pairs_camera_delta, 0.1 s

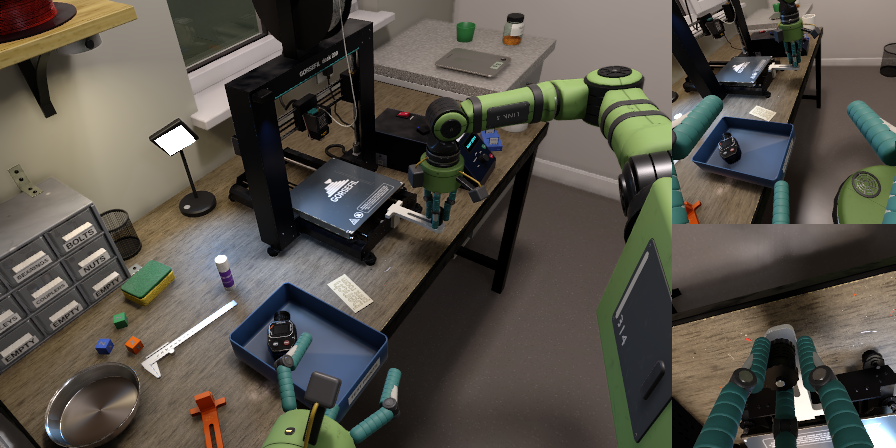R 214 -15 1009, 7 76 65, -32 63 -71, 26. L 10 163 524, 31 -44 84, 90 -13 -41, 102. Camera 1511, -7 -75 -65

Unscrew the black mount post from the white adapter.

R: position x=+0 y=-4 z=-2 rotation rx=-0.7 ry=-7.1 rz=-6.2 grip=-9 | L: position x=+0 y=+0 z=+0
